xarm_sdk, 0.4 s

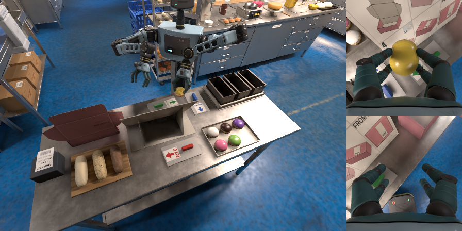R 520 -124 188, 55 -10 -83, -18 -98 0, 72, tips 19 -44 131, 19 44 131, -19 44 131, -19 -44 131. L 501 149 190, 58 0 -82, 0 -100 0, 45, tips 19 30 131, 19 -31 131, -19 -30 131, -19 30 131. Base. Camera 1225 328 863, -60 -18 -78, -32 95 2
right.set_servo_cartesian([520.3, -124.2, 187.9, 179.8, -34.0, -10.1])
right.set_gripper_position(545)
right.move_thumb(18.6, -44.3, 131.1)
right.move_index(18.6, 43.6, 131.3)
right.move_middle(-18.6, 43.5, 131.3)
right.move_ring(-18.6, -43.5, 131.3)
left.set_servo_cartesian([501.1, 149.2, 190.4, -179.9, -35.1, 0.1])
left.set_gripper_position(340)
left.move_thumb(18.6, 30.3, 131.3)
left.move_index(18.6, -30.5, 131.1)
left.move_middle(-18.6, -29.9, 131.0)
left.move_ring(-18.6, 29.6, 131.1)
base.move(0.0, 0.0, 0.0)

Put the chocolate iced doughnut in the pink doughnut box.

right.set_servo_cartesian([520.6, -123.6, 187.8, 179.8, -34.0, -10.1])
right.set_gripper_position(546)
right.move_thumb(18.6, -44.4, 131.1)
right.move_index(18.6, 43.9, 130.4)
right.move_middle(-18.6, 43.8, 130.4)
right.move_ring(-18.6, -43.8, 130.4)
left.set_servo_cartesian([501.4, 149.7, 190.3, -180.0, -35.1, 0.1])
left.set_gripper_position(318)
left.move_thumb(18.6, 28.4, 131.0)
left.move_index(18.6, -29.2, 130.9)
left.move_middle(-18.6, -27.7, 130.5)
left.move_ring(-18.6, 28.4, 130.9)
base.move(1.2, 10.1, 10.5)
